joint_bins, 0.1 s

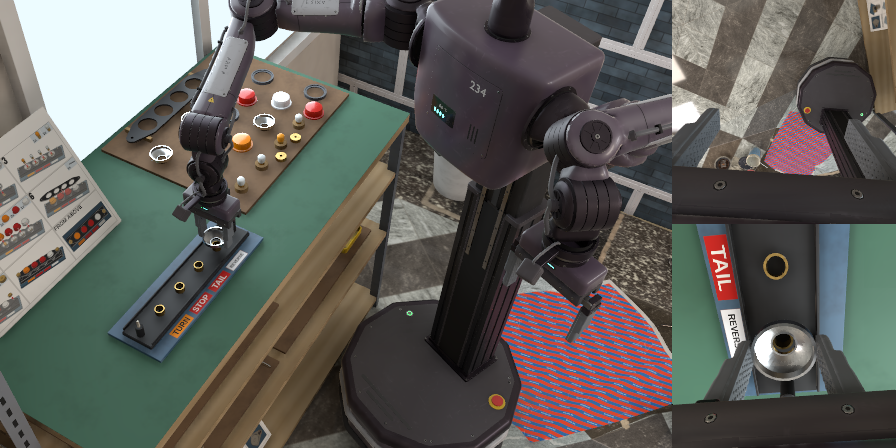R joints 87 46 -109 86 -69 0 105, 510 -273 60, 0 0 -100, 41 -91 0, 54. L joints 14 139 2 120 -77 50 120, 340 383 409, 0 0 -100, 0 -100 0, 110. Torso joints 825. Base. Camera 990 677 1247, -44 -51 -74, -79 61 5

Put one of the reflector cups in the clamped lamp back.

127 127 128 127 129 128 128 111 128 128 128 128 128 128 128 255 128 128 128 128
